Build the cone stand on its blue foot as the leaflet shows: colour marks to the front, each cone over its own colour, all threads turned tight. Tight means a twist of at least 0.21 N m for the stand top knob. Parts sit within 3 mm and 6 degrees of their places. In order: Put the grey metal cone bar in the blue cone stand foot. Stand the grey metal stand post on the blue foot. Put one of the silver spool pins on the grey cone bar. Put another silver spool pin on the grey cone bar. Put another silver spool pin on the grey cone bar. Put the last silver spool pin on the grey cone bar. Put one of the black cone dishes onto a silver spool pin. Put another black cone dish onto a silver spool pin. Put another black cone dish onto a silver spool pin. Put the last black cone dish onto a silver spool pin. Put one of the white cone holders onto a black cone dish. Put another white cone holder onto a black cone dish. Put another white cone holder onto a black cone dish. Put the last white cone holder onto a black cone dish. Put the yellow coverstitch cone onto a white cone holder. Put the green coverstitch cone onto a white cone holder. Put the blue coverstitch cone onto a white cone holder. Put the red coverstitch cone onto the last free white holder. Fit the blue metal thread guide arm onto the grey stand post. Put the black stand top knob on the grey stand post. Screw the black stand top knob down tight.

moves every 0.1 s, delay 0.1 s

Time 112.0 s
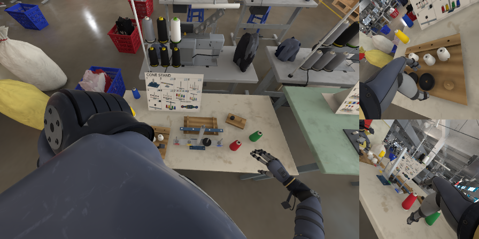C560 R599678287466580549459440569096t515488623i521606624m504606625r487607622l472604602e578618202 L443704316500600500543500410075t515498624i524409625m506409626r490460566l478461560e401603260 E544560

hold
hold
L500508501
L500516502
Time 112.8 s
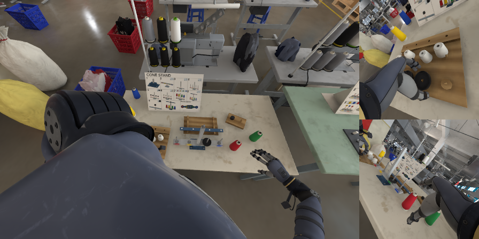C560 R599678287466580549459440569096t515488623i521606624m504606625r487607622l472604602e578618202 L444711316500600500543500410075t515498624i524409625m506409626r490460566l478461560e405607261 E544560

hold
hold
L499500500
hold
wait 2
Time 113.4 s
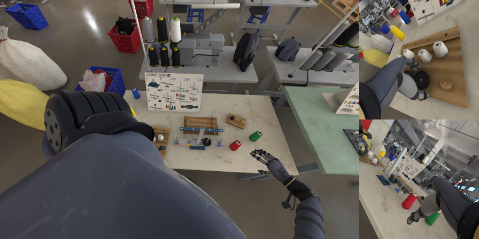C560 R599678287466580549459440569096t515488623i521606624m504606625r487607622l472604602e578618202 L443712316500600500543500410075t515498624i524409625m506409626r490460566l478461560e406608261 E544560

Lt500495500i500506500m500505500
hold
Lt500495500i500506500m500505500
Lt500495500i500506500m500505500
Lt500495500i500506500m500505500
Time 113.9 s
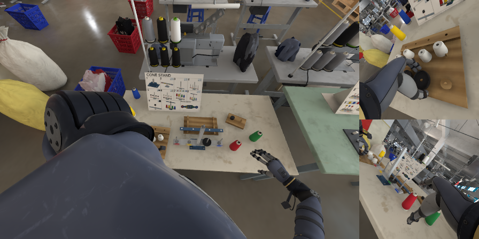C560 R599678287466580549459440569096t515488623i521606624m504606625r487607622l472604602e578618202 L443712316500600500543500410064t515493624i524415625m506414626r490460566l478461560e406608261 E544560

Li500505500m500505500
Lt500501500i500505500m500505500
Lt500501500i500501500m500505500
Lm500505500
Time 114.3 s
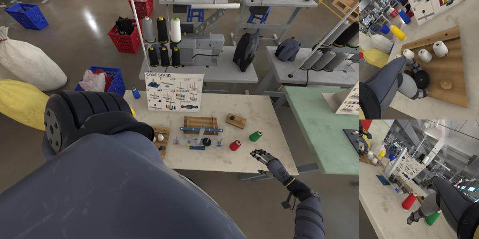C560 R599678287466580550459440569096t515488623i521606624m504606625r487607622l472604602e578618202 L443712316500600500543500410057t515492624i524420625m506420626r490460566l478461560e406608261 E544560

Lt500497500i500501500m500501500
Lt500492500i499503500m500502499r500500499l500500499
Lt501487500i499505500m500503499r500500497l501500497
L500495500t501487499i499506499m500505498
L501485500t501487499i500507499m500507498r500500497
L507476501500502500500r500500497l501500497e488491501
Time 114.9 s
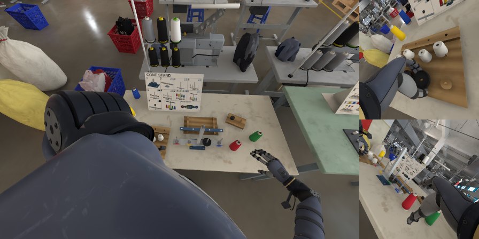C560 R599678287466580549459440569096t515488623i521606624m504606625r487607622l472604602e578618202 L443711316500600500543500410054t515490625i524421625m506421625r490460563l479461557e406607261 E544560

L517470502500505500500e489492504
L528469503500508500500m500506499r500500497e494496506
L537470505500510500500r500500497l500500498e500502508
L543472507500511500500e505507512
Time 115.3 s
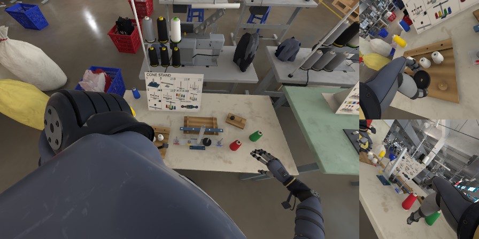C560 R600677287466580549459440569096t515488623i521606624m504606625r487607622l472604602e578618202 L451699317500600500537500407054t515490624i524422625m506421625r491460560l479461555e402604262 E544560

L545473509500513500500
L545475509500514500500t500488499r499499498l500499498
L545476509500515500500
L546478510500515500500
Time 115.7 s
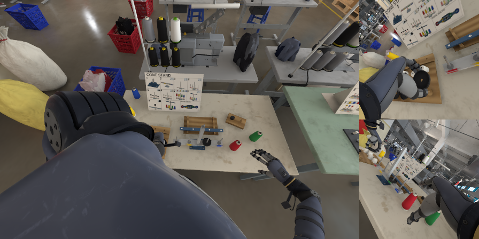C560 R599678287466580549459440569096t515488623i521606624m504606625r487607622l472604602e578618202 L470687320500600501519501402054t515490624i524422625m506421625r490460558l479461553e404608268 E544560

L548480511500516500500r500498499l500499499e517515526
L549484511499516499500e521516528
L550488511499515499500e526517525
L547495510500513500500e529516521
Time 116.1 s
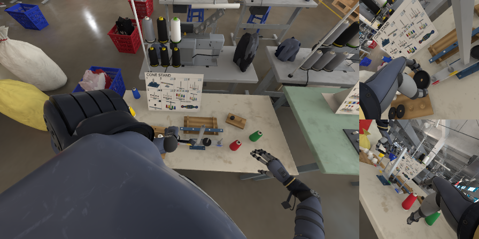C560 R599677287466580550459440568096t515488623i521606624m504606625r487607622l472604602e578618202 L491678325500600500494500400054t515490624i524422625m506421625r490458556l478459551e412615278 E544560

L542502509500511500500e529513518
L532508506500508499500e523510513
L520511504500505499500
L509511502500503500500
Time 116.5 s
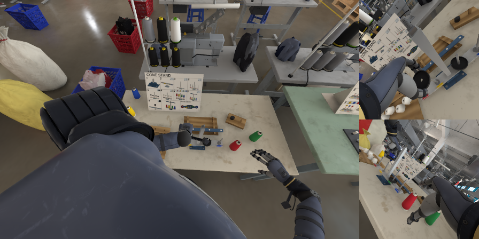C560 R599678287466580550459440568096t515488623i521606624m504606625r487607622l472604602e578618202 L509679329500600500478500402054t515490624i524422625m506421625r490458556l478459551e425621286 E544560

L503508500
L500505499
L500502499500500499500
L500500500
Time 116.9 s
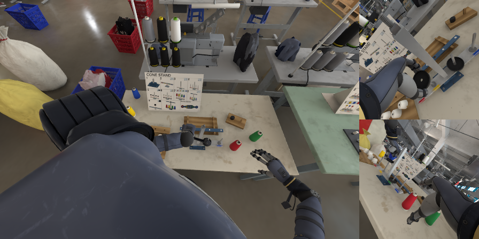C560 R599677287466580549459440569096t515488623i521606624m504606625r487607622l472604602e578618202 L512682329500600500475500403054t515490624i524422625m506421625r490458556l478459551e427622287 E544560

hold
hold
hold
L500502500499500499500
L499504500498500498500
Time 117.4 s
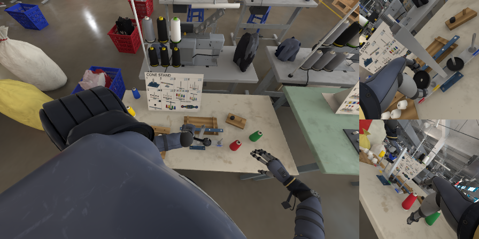C560 R599677287466580549459440569096t515488623i521606624m504606625r487607622l472604602e578618202 L512682329501600500475500403054t515490624i524422625m506421625r490458556l478459551e427622287 E544560

L499505500499500498500
L499506500499500498500
L500507500
L500508500
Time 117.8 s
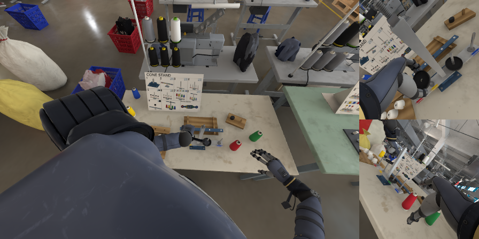C560 R599677287466580549459440569096t515488623i521606624m504606625r487607622l472604602e578618202 L511685329503600498475498403054t515490624i524422625m506421625r490458556l478459551e426621287 E544560

L500512500
L500518500
L501522500
L500524500
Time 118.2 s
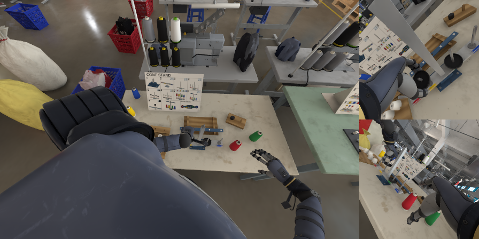C560 R599677287466580550459440569096t515488623i521606624m504606625r487607622l472604602e578618202 L512691329503600498475498403054t515490624i524422625m506421625r490458556l478459551e427622286 E544560

L500524500
L500522499t502487499r500499500l500499500e507502500
L500517499e506502501
L500512500e505501500
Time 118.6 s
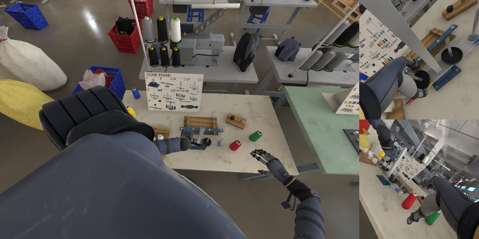C560 R599678287466580549459440569096t515488623i521606624m504606625r487607622l472604602e578618202 L512702329503600498475498403054t515490624i524422625m506421625r490457556l478458551e431623285 E544560

L500508500e504501500
L500505500
hold
hold
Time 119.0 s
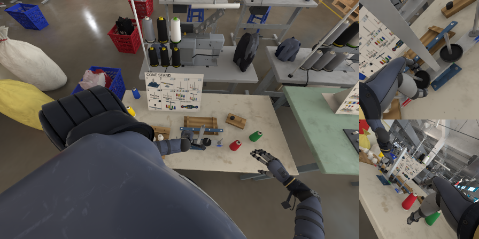C560 R599678287466580550459440569096t515488623i521606624m504606625r487607622l472604602e578618202 L512705329503600498475498403054t516490624i524422625m506421625r490457556l478458551e432624285 E544560

L499500500
hold
Lt500488499
L500500500
Lt500494500i499503500m500503500
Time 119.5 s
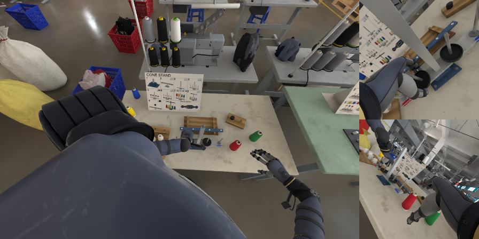C560 R599678287466580550459440569096t515488623i521606624m504606625r487607622l472604602e578618202 L512705329503600498475499403054t516490624i524422625m506421625r490457556l478458551e432624285 E544560

Lt501500500i500499500m500500501
Lt500501500i500498500m500498500
Lt500503500i500497500m500497500
Lt500504500i500496500m500496499
Lt500507500i500491500m500491500r500501502l500501501
Lt500505500i500490500m500491500r500502504l501502505
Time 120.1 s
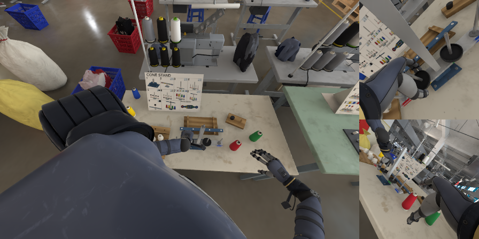C560 R599678287466580549459440569096t515488623i521606624m504606625r487607622l472604602e578618202 L512705329503600498475499403060t516493624i524418625m506418625r490457556l478458551e432624285 E544560

Lm500493500r500501503l500501503
Lr500501506l501501506
Lt499500500l500501504
Lr500501505
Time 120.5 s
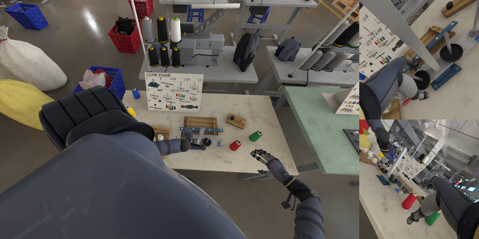C560 R599678287466580550459440569096t515488623i521606624m504606625r487607622l472604602e578618202 L512705329503600498475499403074t516498624i524409625m506409625r490459560l478460555e432624285 E544560

L500499500l500500502
L500493500r500500502l501500501
L500484500
L499474500
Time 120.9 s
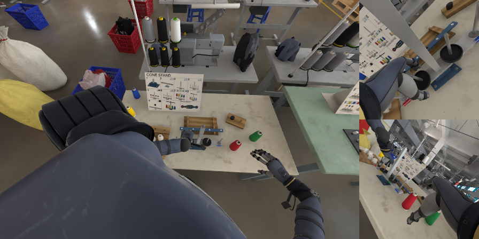C560 R599678287466580549459440569096t515488623i521606624m504606625r487607622l472604602e578618202 L512704329503600498475499403075t515498624i524409625m506409625r490460565l478461559e432624285 E544560

L499465500
L500463500
L500469500e492497505
L494477500500498500500e490496504
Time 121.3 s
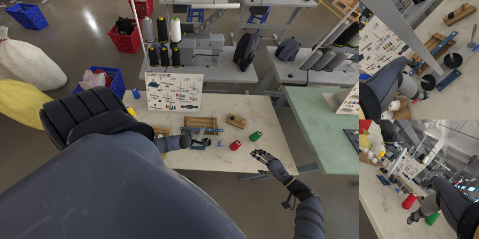C560 R599678287466580549459440569096t515488623i521606624m504606625r487607622l472604602e578618202 L512690329504600498475499403075t515498624i524409625m506409625r490459566l479461559e427622285 E544560

L484485499500497500500
L471491496500494501500
L458495493500491501500
L450498492501490501500
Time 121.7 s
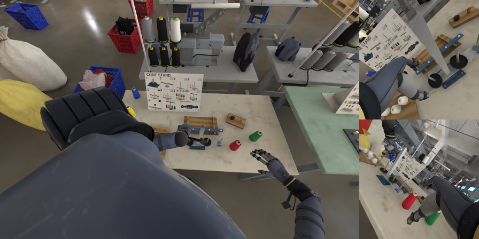C560 R599678287466580549459440569096t515488623i521606624m504606625r487607622l472604602e578618202 L504682328503600498480498402075t515498624i524409625m506409625r490459566l479461559e420619284 E544560

L448502492501488500500
L447506492500487501500e471478481
L447508491500486501500e474478482
L448510492500486501500e478479481
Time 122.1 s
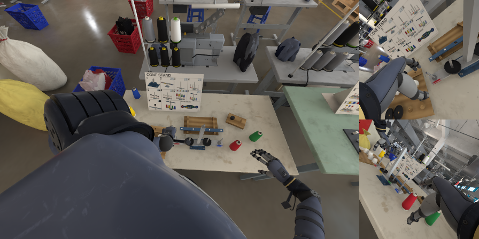C560 R600678287466580550459440568096t515488623i521606624m504606625r487607622l472604602e578618202 L482683325503600499498499400075t515498624i524409625m506409625r490459566l479461559e406610276 E544560

L448512492500486501500e481481480
L448513492501486501500e484482481
L448513492501486501500e487482482
L448515493500487501500e490483484
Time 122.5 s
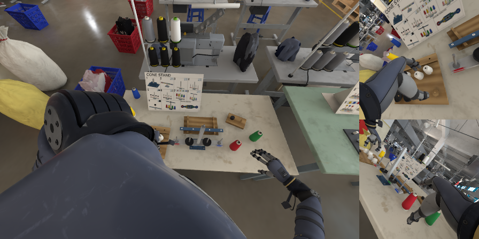C560 R599677287466580549459440569096t515488623i521606624m504606625r487607622l472604602e578618202 L459688321502600500519499402075t515498624i524409625m506409625r490459566l479461559e397601268 E544560

L449516494500488501500e492486487
L453517495500490501500e494490490
L458518497500492501500e497494493
L467518498500494501500e500499496
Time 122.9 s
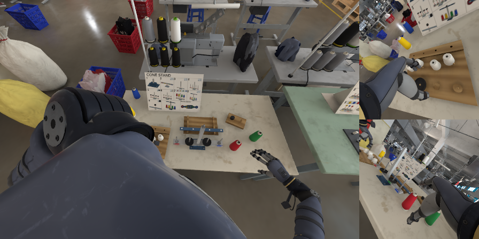C560 R599678287466580550459440568096t515488623i521606624m504606625r487607622l472604602e578618202 L437695319501600500537500407075t515498624i524409625m506409625r490459566l479461559e393594262 E544560

L479517499500495501500e503504499
L490514500
L497510500
L499505500
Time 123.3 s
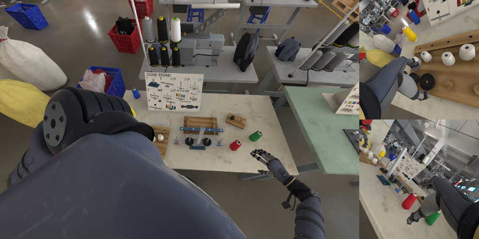C560 R599677287466580549459440569096t515488623i521606624m504606625r487607622l472604602e578618202 L426702318500600500543500410075t515498624i524409625m506409625r490459566l479461559e394595261 E544560

hold
L500500500
hold
hold
L500508501
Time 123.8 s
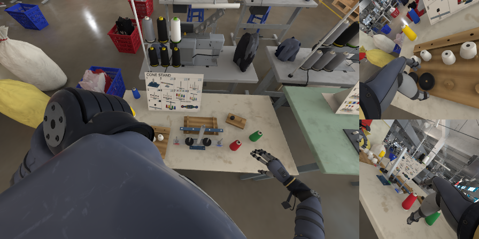C560 R599677287466580549459440569096t515488623i521606624m504606625r487607622l472604602e578618202 L426703318500600500543500410075t515498624i524409625m506409625r490459566l479461559e395596261 E544560

L500516502
L500517501
L501514500
L501510500
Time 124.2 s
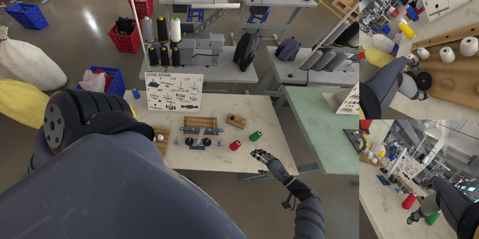C560 R599677287466580549459440569096t515488623i521606624m504606625r487607622l472604602e578618202 L426710319500600500543500410075t515498624i524409625m506409625r490459566l479461559e397599261 E544560

L499506500
hold
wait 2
Lt500495500i500506500m500505500
hold
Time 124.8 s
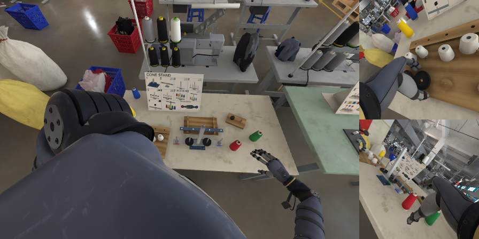C560 R599677287466580549459440569096t515488623i521606624m504606625r487607622l472604602e578618202 L426712319500600500543500410075t515498624i524409625m506409625r490459566l479461559e399601261 E544560

Lm500505500
Lt500496500i500506500m500505500
Lt500496500m500505500
Lt500496500i500505500m500505500
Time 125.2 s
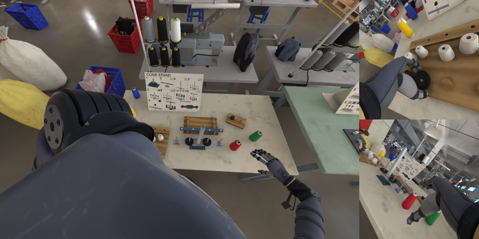C560 R599677287466580549459440569096t515488623i521606624m504606625r487607622l472604602e578618202 L426712319500600500543500410063t515493624i524415625m506415625r490459566l479461559e399601261 E544560

Lt500501500i500505500m500505500
Lt500501500i500505500m500505500
L500500500i500501500m500505500
Lm500505500
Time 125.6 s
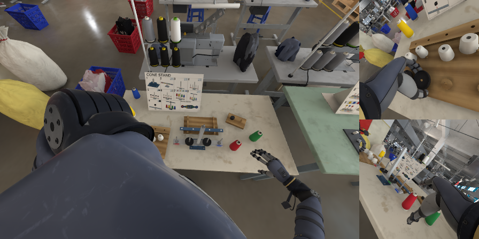C560 R599677287466580550459440569096t515488623i521606624m504606625r487607622l472604602e578618202 L426712319500600500543500410057t515493624i524421625m506421625r490459566l479461559e399601262 E544560

Lt500497500i499501500m500501500
Lt500492500i499504500m500501499r500500499
Lt501487500i499506500m500503499r500500497l500500497
Lt501487499i500506499m500505498
L500495500t501487499i500507499m500507499r500500497
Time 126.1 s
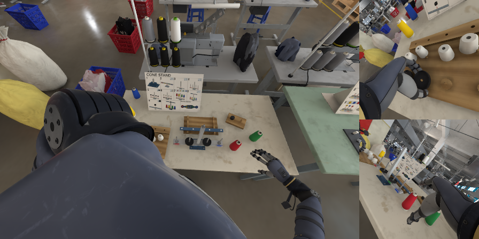C560 R599677287466580550459440569096t515488623i521606624m504606625r487607622l472604602e578618202 L426712319500600500543500410055t515491625i524422626m506422625r490459564l479461558e399601261 E544560

L501485500r500500497l501499498
L506474505500502500500l501499498e486485505
L514467513500505500500r500500497l500499498e484484513
L525466520500507500500e488489518
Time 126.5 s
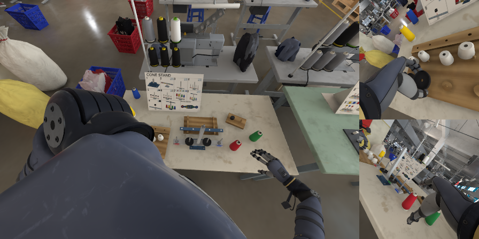C560 R599678287466580550459440568096t515488623i521606624m504606625r487607622l472604602e578618202 L428704321500600500541500409054t515491624i524423625m506423625r491459561l479460555e396598262 E544560

L533468524500508500500r499500497l500500498e493497522
L538472526500509500500e498502526
L541475527500509500500i499507499r500499498l500499498e502506528
L542477526500510500500
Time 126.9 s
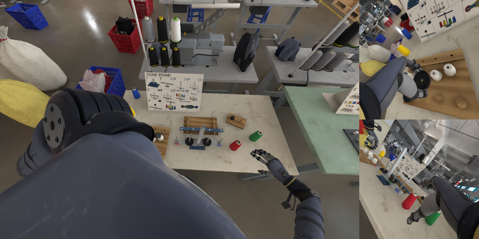C560 R599678287466580549459440569096t515488623i521606624m504606625r487607622l472604602e578618202 L443690331500600500529500404054t515491624i524423625m506423625r490460558l479459553e392596271 E544560

L543479525499511500500
L544480524499511500500r499499499l500499499
L546481522500511500500e515513530
L548482520500511499500e518514530
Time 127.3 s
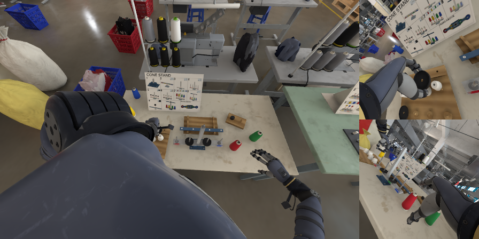C560 R599678287466580549459440569096t515488623i521606624m504606625r487607622l472604602e578618202 L462681342500600500513500401054t515491624i524423625m506423625r490458557l478458552e397601284 E544560

L548483519500511499500e521515529
L549484516500512500500e525515526
L550485514500512500500e528515524
L552486511500512499500e531516523
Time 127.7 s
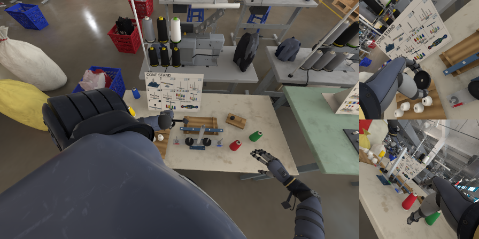C560 R599678287466580549459440569096t515488623i521606624m504606625r487607622l472604602e578618202 L484674349500600500496500400054t515491624i524423625m506423625r490458556l478458551e406607296 E544560

L552487509500511499500e534516521
L553489505500511500500
L554490502500511500500
L553492498500511499500
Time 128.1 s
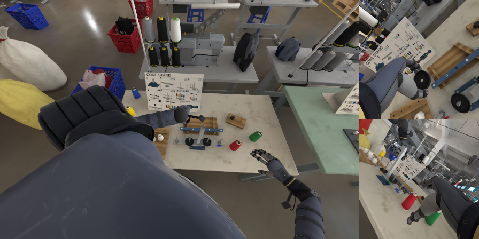C560 R599677287466580549459440569096t515488623i521606624m504606625r487607622l472604602e578618202 L507668352500600500479500402054t515491624i524423625m506423625r490458556l478458551e421614305 E544560

L553494494500511499500
L553497490500510500500r500499499
L552499486500510500500e541508505
L550502481500509499500e538506501
